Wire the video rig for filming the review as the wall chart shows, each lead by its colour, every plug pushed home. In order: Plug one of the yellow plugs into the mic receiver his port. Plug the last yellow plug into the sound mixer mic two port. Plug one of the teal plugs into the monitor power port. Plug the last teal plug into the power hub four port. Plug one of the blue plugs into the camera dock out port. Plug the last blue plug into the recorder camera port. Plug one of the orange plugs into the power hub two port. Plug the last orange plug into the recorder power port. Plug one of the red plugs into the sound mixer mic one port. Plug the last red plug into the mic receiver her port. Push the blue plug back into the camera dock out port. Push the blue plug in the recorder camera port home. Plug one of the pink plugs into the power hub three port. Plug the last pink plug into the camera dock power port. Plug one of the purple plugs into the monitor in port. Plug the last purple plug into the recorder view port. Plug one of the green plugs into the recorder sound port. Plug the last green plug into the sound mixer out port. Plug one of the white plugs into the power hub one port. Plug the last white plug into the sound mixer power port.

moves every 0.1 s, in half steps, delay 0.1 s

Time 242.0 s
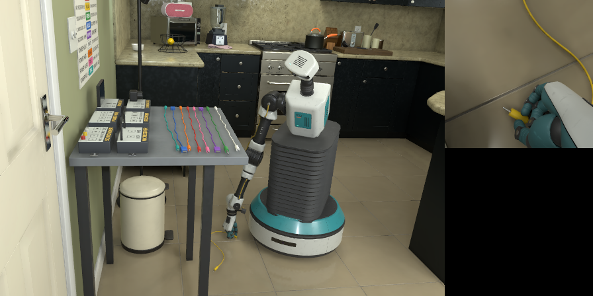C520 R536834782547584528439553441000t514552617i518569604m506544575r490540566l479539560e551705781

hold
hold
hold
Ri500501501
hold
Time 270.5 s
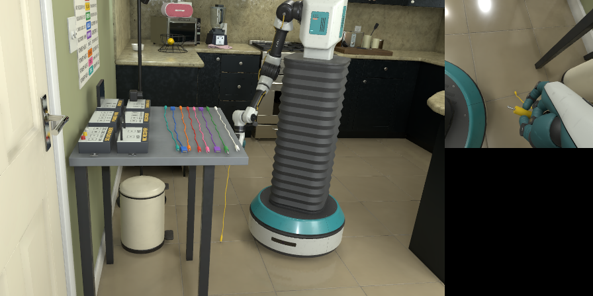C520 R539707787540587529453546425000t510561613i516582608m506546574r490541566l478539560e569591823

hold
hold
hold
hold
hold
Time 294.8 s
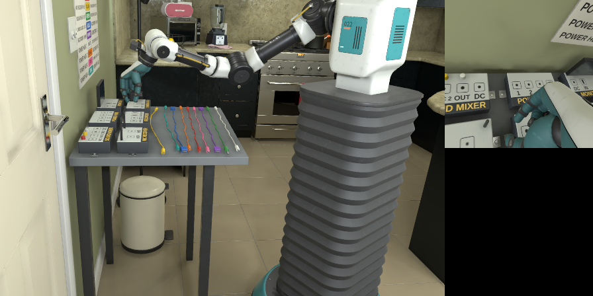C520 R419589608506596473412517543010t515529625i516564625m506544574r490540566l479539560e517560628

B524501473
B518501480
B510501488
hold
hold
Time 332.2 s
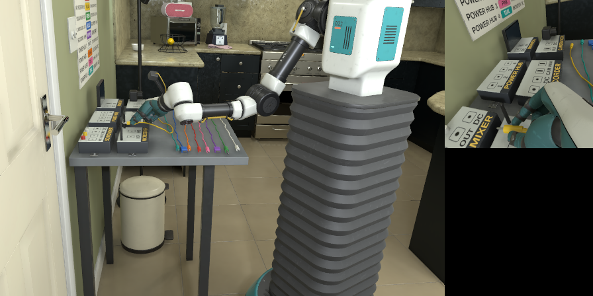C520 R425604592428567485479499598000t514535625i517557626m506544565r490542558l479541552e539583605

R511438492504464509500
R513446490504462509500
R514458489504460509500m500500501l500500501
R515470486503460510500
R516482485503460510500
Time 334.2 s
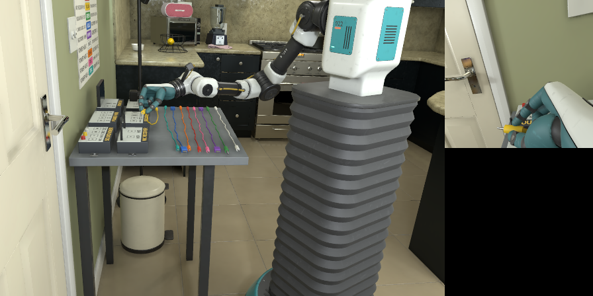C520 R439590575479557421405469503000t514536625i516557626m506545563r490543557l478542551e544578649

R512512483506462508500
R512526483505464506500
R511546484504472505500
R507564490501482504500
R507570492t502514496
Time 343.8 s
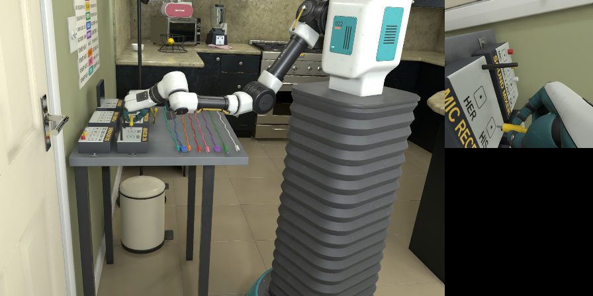C520 R425603587467574559408488462000t515536624i516556625m507545562r490542556l478542551e534580601

R503498498503498498500i505476489
R503500498503496498500
R502500499503496498500
R503500500502496499500
R503498500502496499500
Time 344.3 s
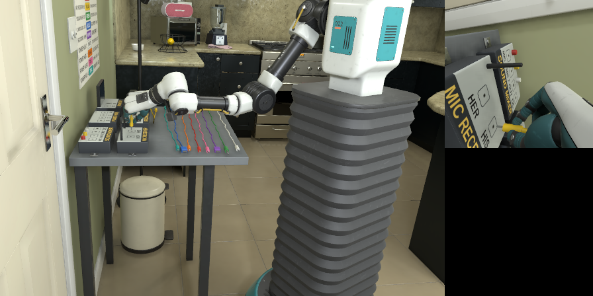C520 R425604587467573560409491460000t515536624i516557625m507545562r490542556l478542551e534580600

R503500500503496498500
R503500500
R502502499
R502504499
R504506499
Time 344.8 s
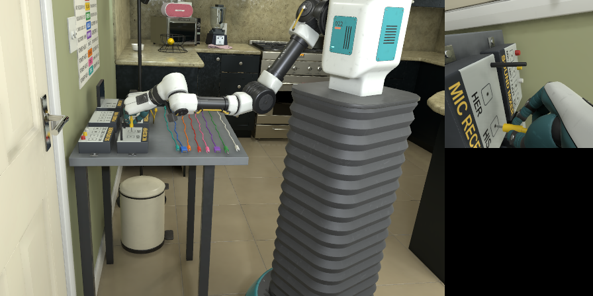C520 R425605587466572560410493458000t515536624i516557625m507545562r490542556l478542551e534580601

R506506501
R506506501
R504508499
R504510499
hold
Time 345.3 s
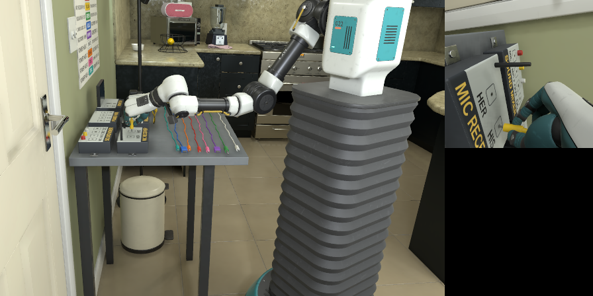C520 R425607587466572560410493458000t515536624i516557625m507545562r490542556l478542551e535581601

R504506502
R501498502
R501496502
hold
hold
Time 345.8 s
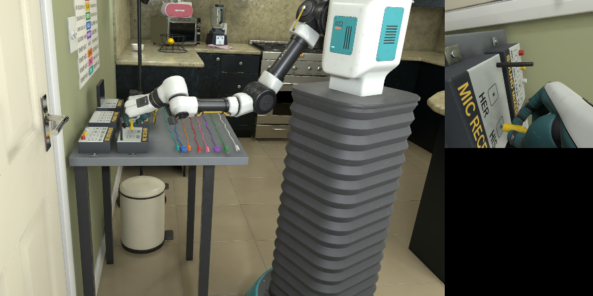C520 R425607587466572560410493458000t515536624i516557625m507545562r490542556l478542551e535581601

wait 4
Rt504527488
hold
hold
Rt502514495i502487495
Rt500499500i500499500
Rt500498500i500502500
Rt500496500i499504500
Rt500496500i499504500
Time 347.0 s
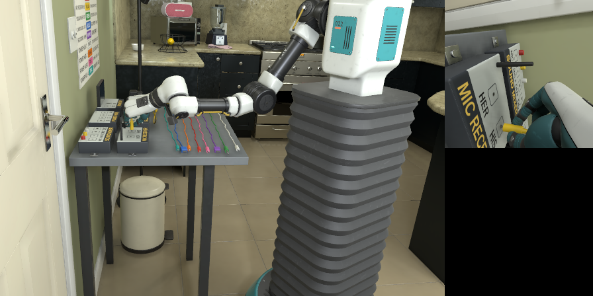C520 R425607588466572560410493458003t515534625i516558626m507545563r490542556l478542551e535581601

hold
Rt500499500m500499504r500500503l500498502
Rr500499504l500499503
Rm500499508r501497504l501498505
Rm500500505r500499505l500499503
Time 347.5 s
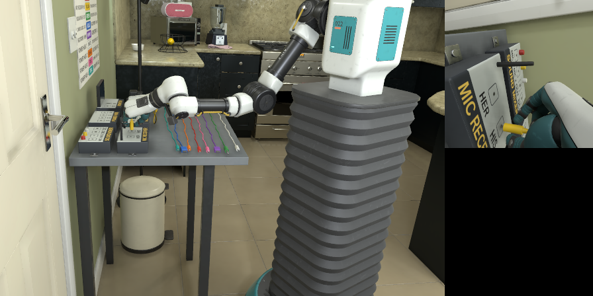C520 R425607588466572560410493458008t515530624i515563626m507544566r490542559l478541554e535581601

R502490499r500499505l500500503
R503484500m499500502r500500504l500500502
R503476500m499500502
R502476503m500500502r500500502l501500501
R502480503m500500502r500500501l501500501
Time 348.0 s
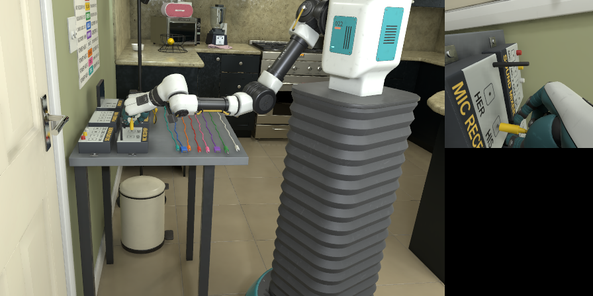C520 R425605588466572560410493458008t515530624i515563626m506543572r490540565l478540558e535580601

R503486500m500500502
Rl500499501
hold
hold
Rt500505500i501493500
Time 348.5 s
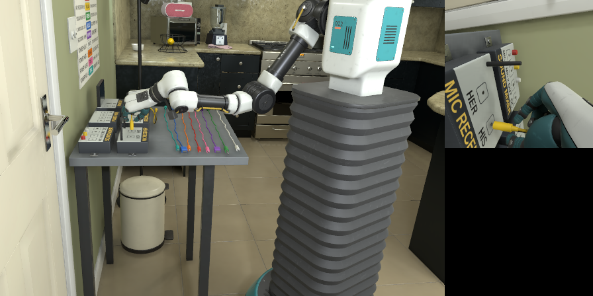C520 R425603588466572560410493458008t515530624i515562626m506543574r490540566l478539559e534580601

R503496500
Rt500505500i501492500
R501494502t500505500i501493499
Rt500505500i500498499
R503496500t500505498i501492497
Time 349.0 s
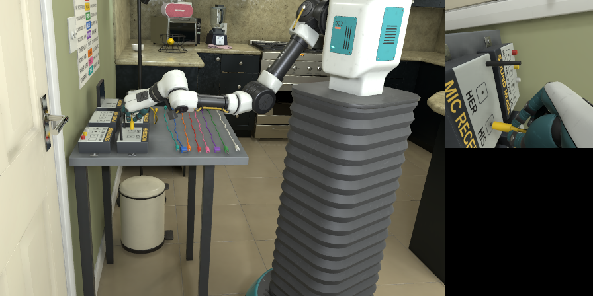C520 R425603588466572560410493458000t515536625i516555626m506543574r490540566l478539559e534580601

Rt501509496i502488496m500500498r500501498l501500499
Rt501510496i502486496m500500497r500500497l501500497
Ri502486496m500500497r500500497
Rm500500497r500500497l501500497
Rt501511497m500500497r500500497
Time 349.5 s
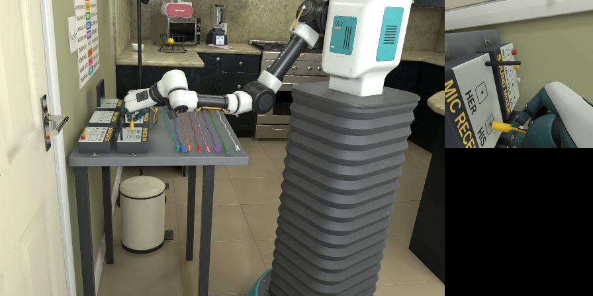C520 R425603588466572560410493458000t515536624i516552626m506544570r490540563l479539556e534580601

Rt501513496i503486495m500500497r500500497l500500498
Rt501515495i503484494m500500497r500500497l500500498
Rt501518494i503482493m500500497l500500498
Rt501520493i502480492m500500497r500501497l500501498
Rt501521492i502479491m500500497
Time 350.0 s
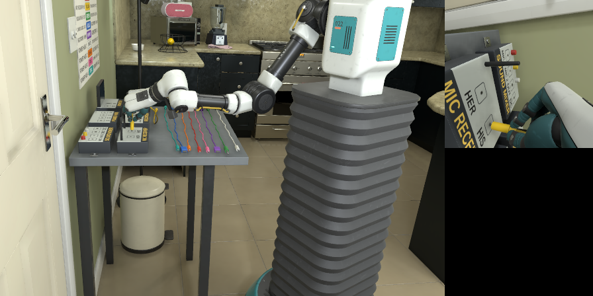C520 R425602588466572560410493458000t516535625i517551626m506544566r491540559l479539553e534580601

Rt502523492i504478490m500501498l500501499
R503500500t502525491i504477489r499501499l500501499
R503504500t502526490i504476488
R502508499i504474488r499502499l500501499
R503510498
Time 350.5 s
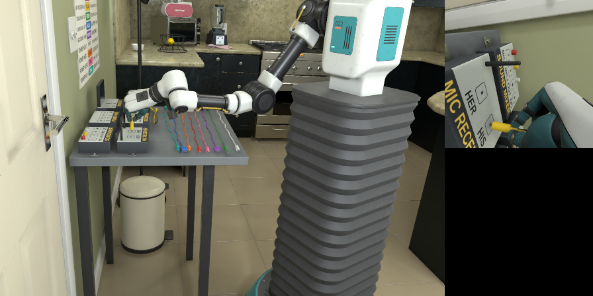C520 R425603588466572560410493458000t515537625i517552626m506545563r490542557l478541551e534580601

R503512498
hold
hold
hold
R504512499
R504514499
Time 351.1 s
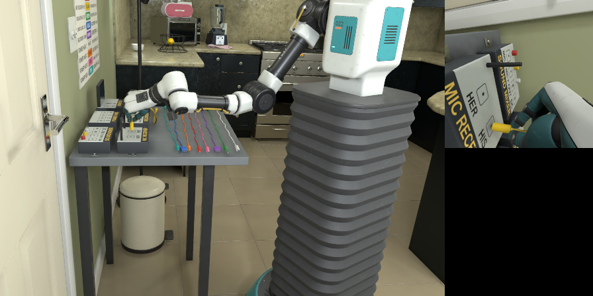C520 R424603588466572560410492458000t514537625i517552626m506545563r490543556l478542551e534580601

R506518498
R507520500
R507520500500500497500
hold
hold
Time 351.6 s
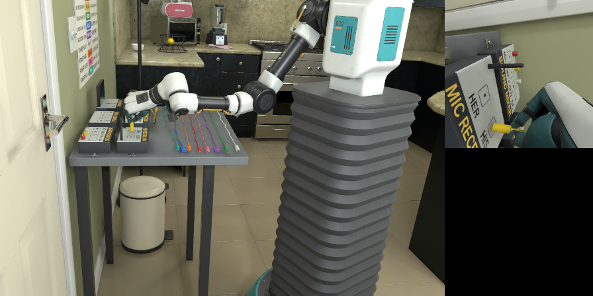C520 R425604587465572560410492458000t513537624i517552626m506545563r490543556l478542551e534580601

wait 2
R506508501
R504504502
R503502500
R503498500
hold
